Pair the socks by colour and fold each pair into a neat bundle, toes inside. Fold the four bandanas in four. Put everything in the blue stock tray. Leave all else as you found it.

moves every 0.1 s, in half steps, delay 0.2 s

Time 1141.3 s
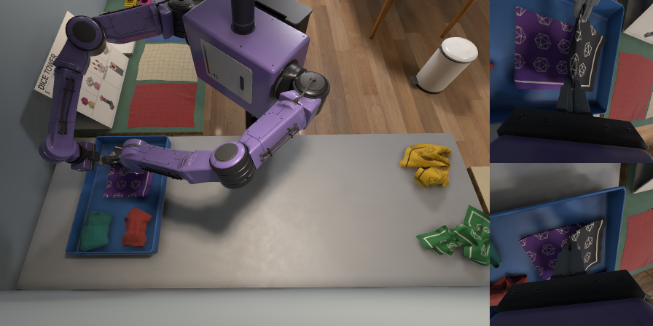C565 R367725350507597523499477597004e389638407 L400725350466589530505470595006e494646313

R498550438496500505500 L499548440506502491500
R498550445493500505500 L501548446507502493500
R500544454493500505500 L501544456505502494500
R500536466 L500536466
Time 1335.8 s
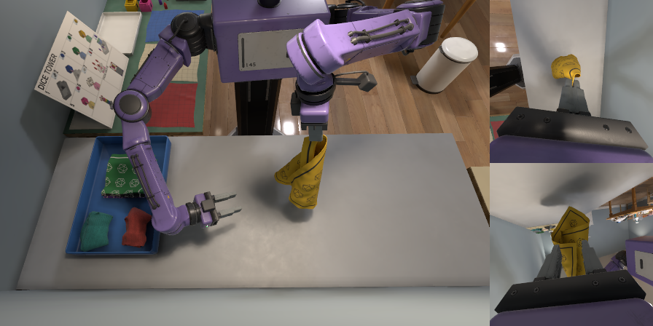C565 R495705310590531531468500595040e417655366 L541631325522597487480491402002e595602379

R513478530501528494500
R513476530501528497500
R514476527502528496500
R514476527501528497503
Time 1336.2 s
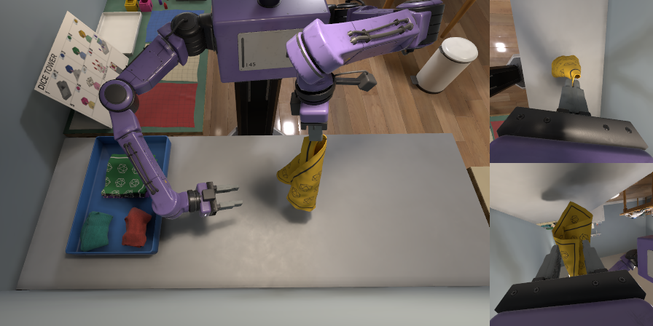C565 R497702315594529517482501598043e407652374 L541631325522597487480491402002e595602379

R515476526501526497500
R517476527501526497500
R518474526501526497500
R517474525501526497500
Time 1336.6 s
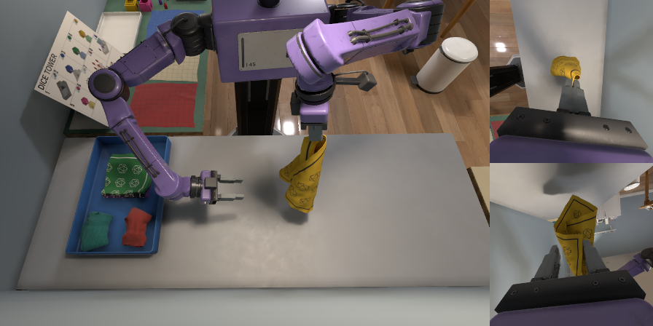C565 R499698319596527502497501600046e400650381 L541631325522597487480491402002e595602379

R517472525501526497500
R520470525502528499500
R520468525502528499500
R521464527500528500500
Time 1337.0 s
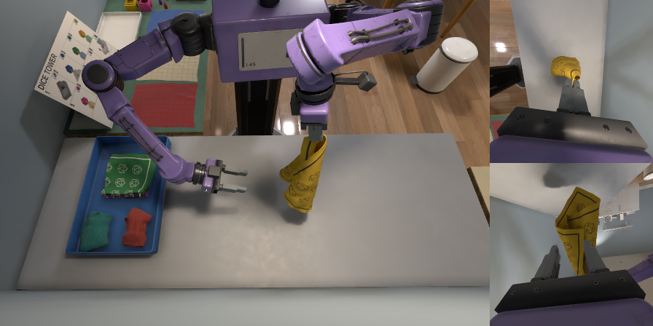C565 R502694323596526488512500599046e396649388 L541631325522597487480491402002e595602379

R523464526499528498500
R524462527499528498500
R525464526499528498500
R527464525499528498500
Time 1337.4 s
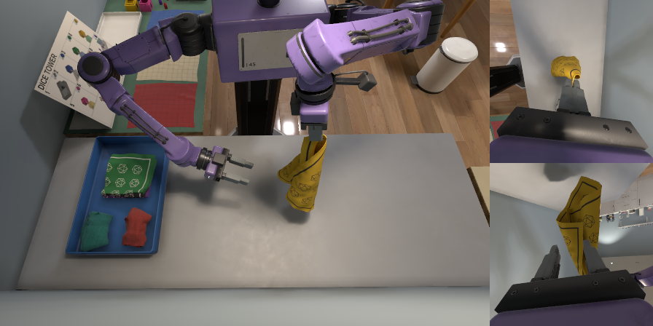C565 R506688327593526473528500596046e393647393 L541631325522597487480491402002e595602379

R529466521498528497500
R531468520498528497500
R533472516498528497500
R534476513498526497500
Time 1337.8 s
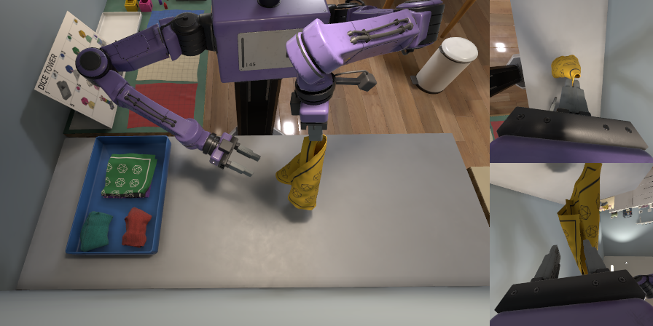C565 R510682331588524458543500590046e392647395 L541631325522597487480491402002e595602379

R536480509498526497500
R536486507498526497500
R543492499499524496500
R546494490499524496500
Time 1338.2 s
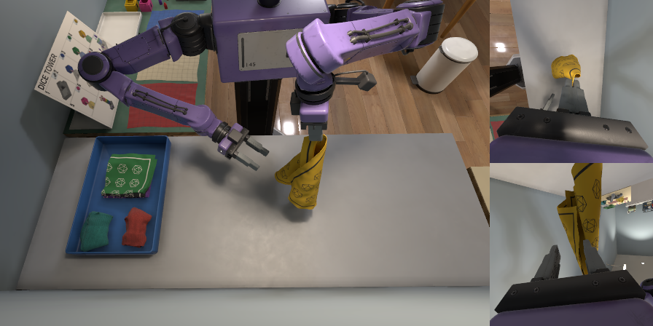C565 R516679333581522445556501583046e394649390 L541631325522597487480491402002e595602379

R552498476501522497500
R552500466499520498500
R549502466498516501500
R540500470498514501500
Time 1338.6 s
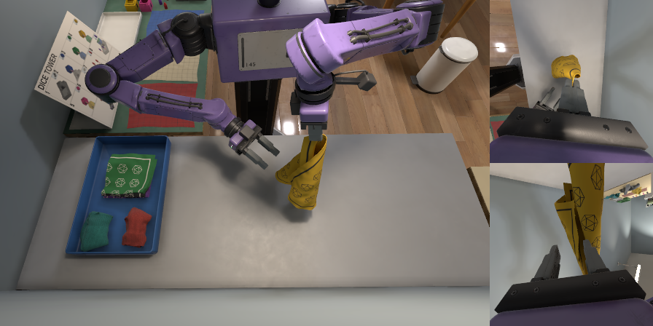C565 R523678331573521435566499575046e403652378 L541631325522597487480491402002e595602379

R525500483
hold
hold
R500500500
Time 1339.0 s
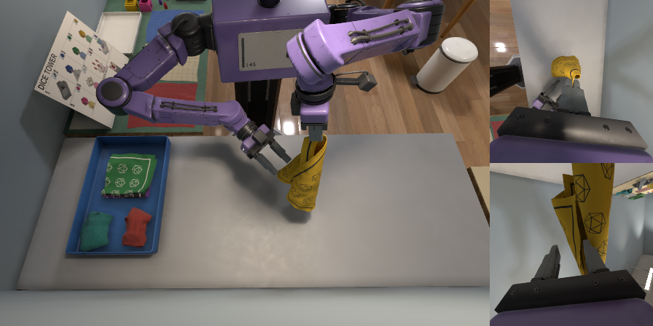C565 R529678326568521430572500570046e409653372 L541631325522597487480491402002e595602379

hold
hold
hold
hold
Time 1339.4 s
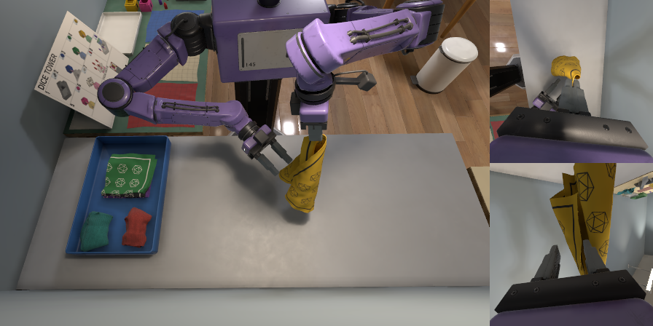C565 R529678326568521430572500570046e410653372 L541631325522597487480491402002e595602379

hold
hold
hold
hold
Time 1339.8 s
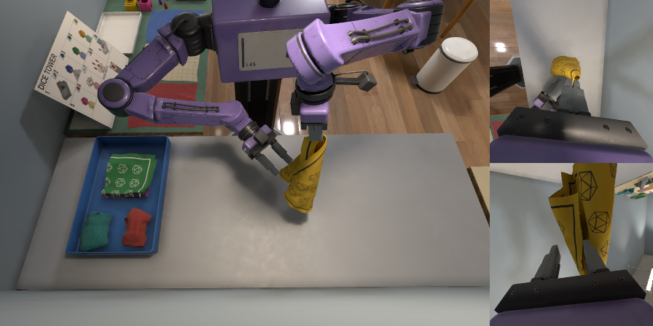C565 R529678326568521430572500570046e410653372 L541631325522597487480491402002e595602379

hold
R505500497
R512500492
R520500486500502500500
R525500483
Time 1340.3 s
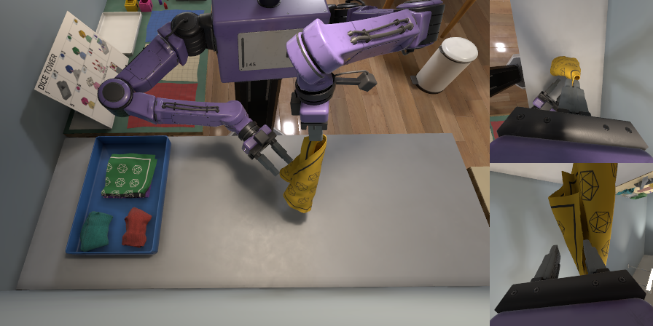C565 R530678326568521430572500570046e410653371 L541631325522597487480491402002e595602379

R525502480500506500500
R524502478500506500500
R521504478500508500500
R517504476500510500500
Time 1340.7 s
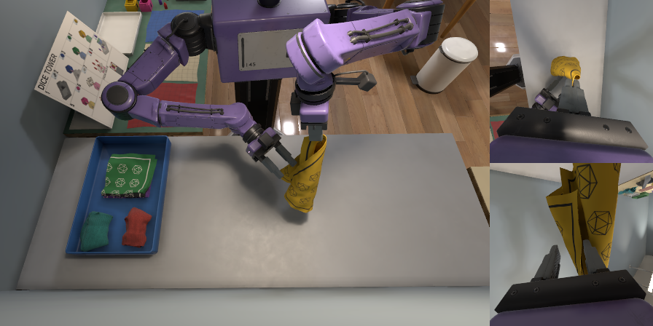C565 R534678323567521429573500568046e415653367 L541631325522597487480491402002e595602379

R516504477500514500500
R514506478500516500500
R509508484500516500500
R506512491500516500500
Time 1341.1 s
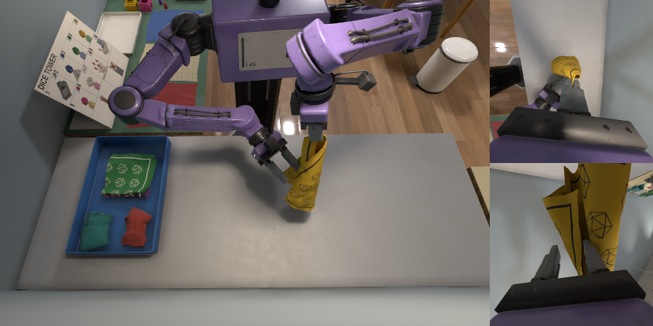C565 R536679319562521425577500564046e420654364 L541631325522597487480491402002e595602379

R501516497500516500500
R499522498500516500500
R498528501500516500500e523522491
R498532501500514500500e523526494
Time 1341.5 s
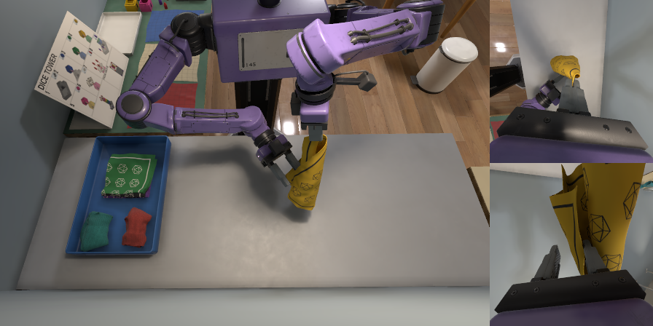C565 R537681317555521419582500557046e425655361 L541631325522597487480491402002e595602379

R497530502500512500500
R497524502500508500500
R498514501500506500500
R498508501
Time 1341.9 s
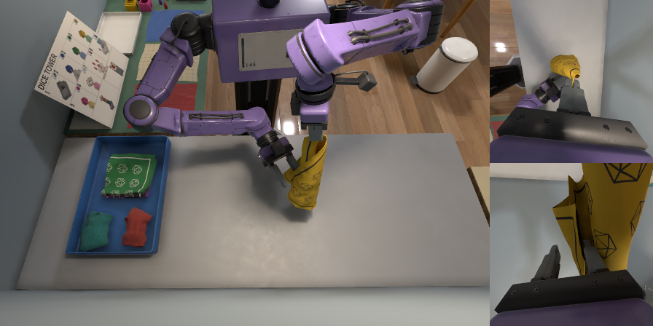C565 R537686318549521415587500550046e428659361 L541631325522597487480491402002e595602379

hold
hold
hold
hold
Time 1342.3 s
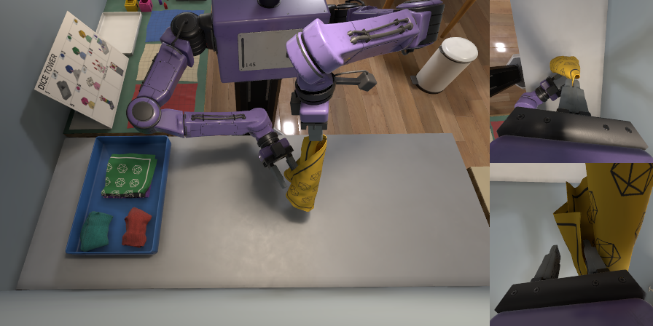C565 R537687318547521414587500548046e428659360 L541631325522597487480491402002e595602379

hold
hold
hold
hold
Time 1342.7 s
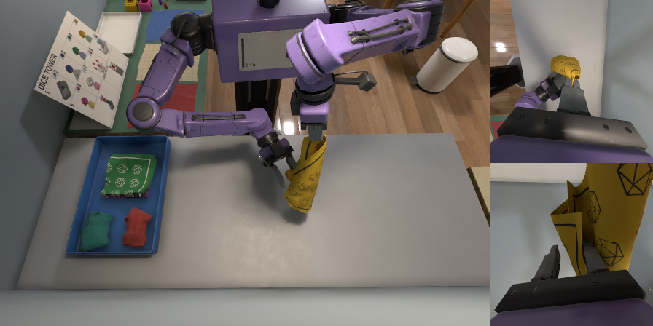C565 R537687318547521414587500548046e428659360 L541631325522597487480491402002e595602379

hold
hold
hold
hold
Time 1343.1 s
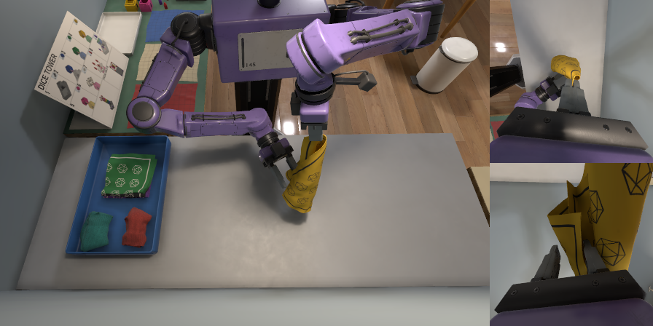C565 R537687318547521414587500548046e428659360 L541631325522597487480491402002e595602379

hold
hold
hold
hold
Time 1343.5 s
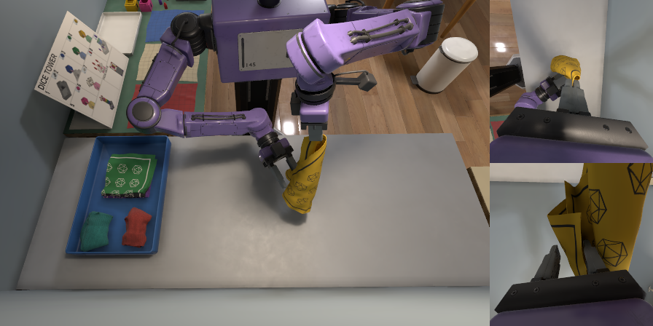C565 R537687318547521414587500548046e428659360 L541631325522597487480491402002e595602379

hold
hold
hold
hold
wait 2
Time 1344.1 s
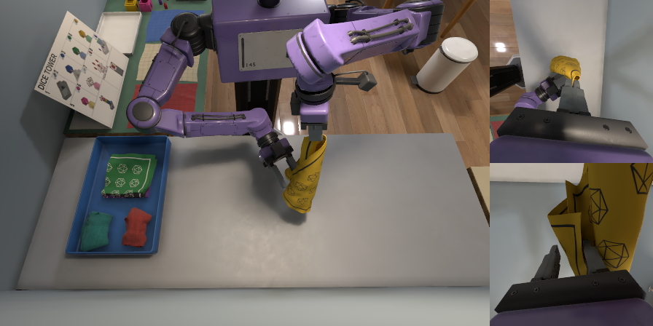C565 R537687318547521414587500548046e428659360 L541631325522597487480491402002e595602379

hold
hold
hold
hold
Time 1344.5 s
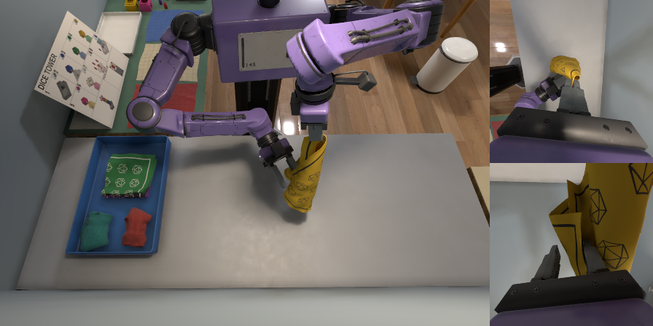C565 R537687318547521414587500548046e428659360 L541631325522597487480491402002e595602379

hold
hold
hold
hold
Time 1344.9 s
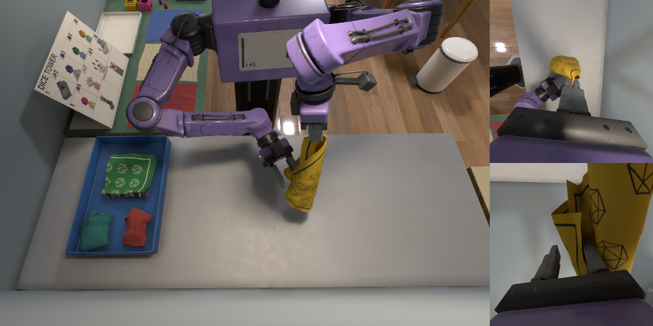C565 R537687318547521414587500548046e428659360 L541631325522597487480491402002e595602379

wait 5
R500502500
R500506500500502500500
R499512503500506500500
R499514503500508500500
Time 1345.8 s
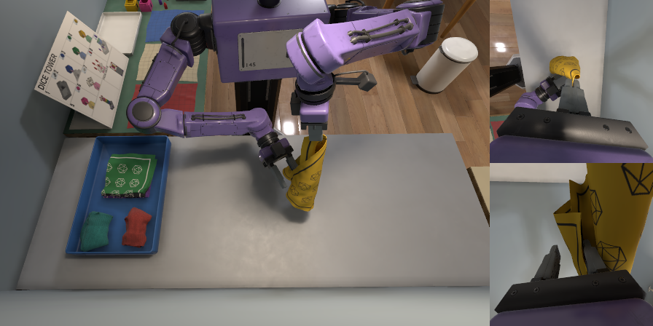C565 R537688318547521414588500548046e429659360 L541631325522597487480491402002e595602379

R498518504500510500500
R497518502500510500500
R497520502500512500500
R497520502500512500500
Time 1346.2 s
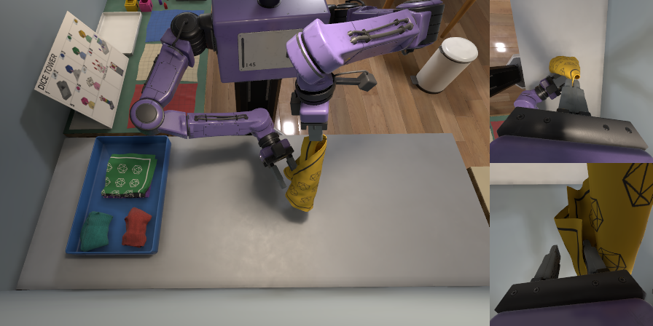C565 R536690318543521412590500544046e431661360 L541631325522597487480491402002e595602379

R497520502500512500500
R497520502500512500500
R497518502500512500500
R497518502500512500500e519518499
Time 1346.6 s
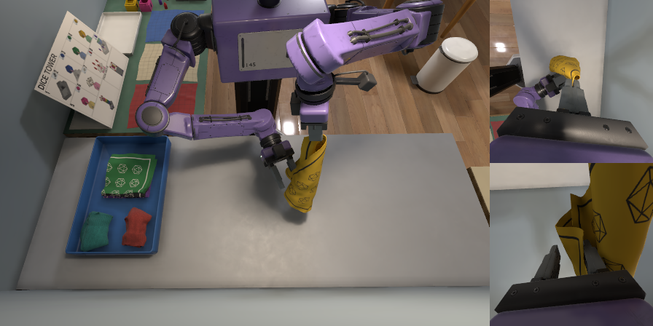C565 R536694318537521410592500538046e434663359 L541631325522597487480491402002e595602379

R497516502500510500500
R497516502500510500500
R497514502500508500500
R498510501500506500500
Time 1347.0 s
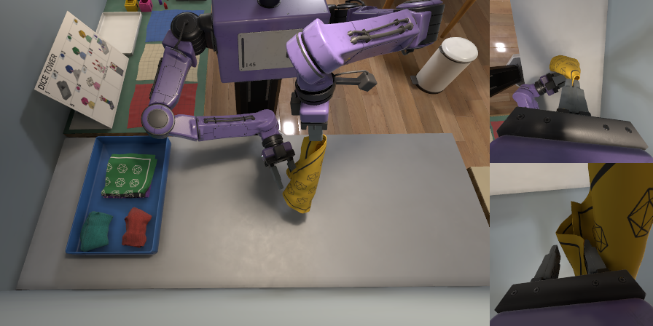C565 R535696319532521407595500532046e437665359 L541631325522597487480491402002e595602379

R498506501
hold
hold
hold
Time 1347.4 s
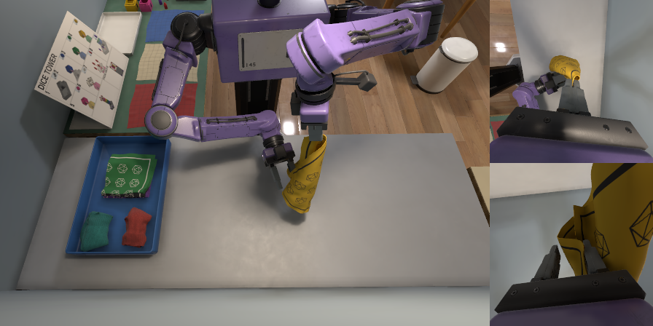C565 R535698319529521407595500530046e438666359 L541631325522597487480491402002e595602379

hold
R503500501500500500493
R507498503500500500486
R509498503
R509498503500500500494
R509498503
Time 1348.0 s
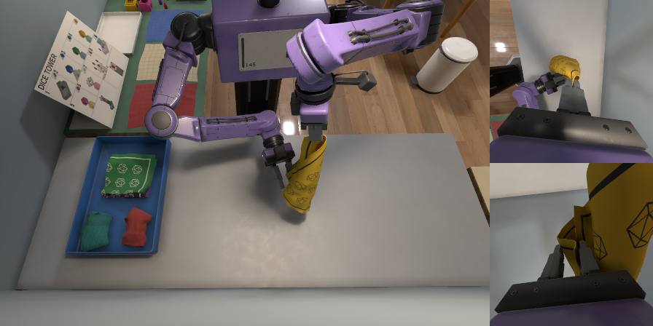C565 R536698319529521407595500530032e439666358 L541631325522597487480491402002e595602379

R509498503500500500494
R509498503
R509498503500500500493
R508498504
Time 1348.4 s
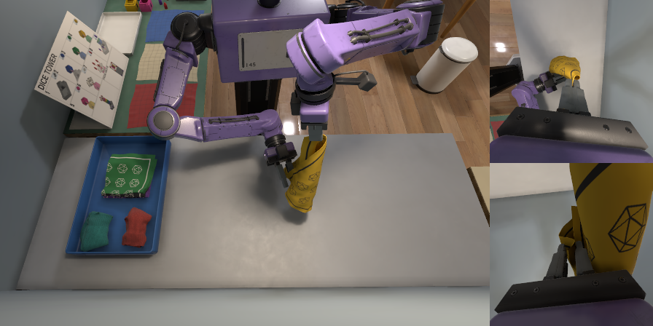C565 R537698320529521407595500530020e441666358 L541631325522597487480491402002e595602379

R508498504500500500495
R508498504
R509498503
R509498503
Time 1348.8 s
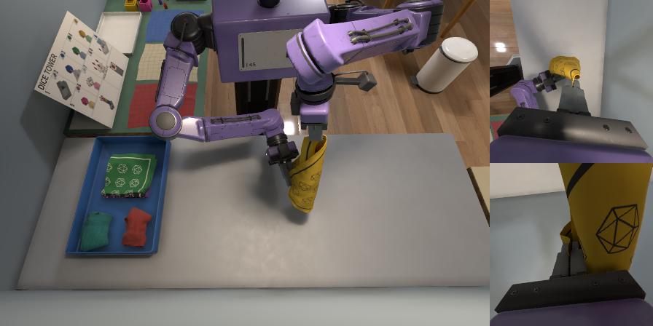C565 R538697320529521407595500530006e442666358 L541631325522597487480491402002e595602379

R509498503
R507500503
R504500502
hold
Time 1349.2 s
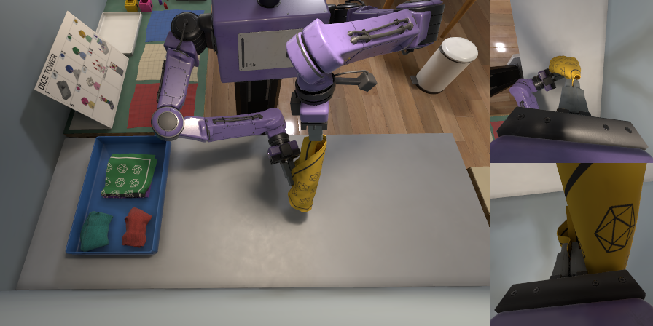C565 R540697321529521407596500530006e444666357 L541631325522597487480491402002e595602379

hold
hold
hold
hold
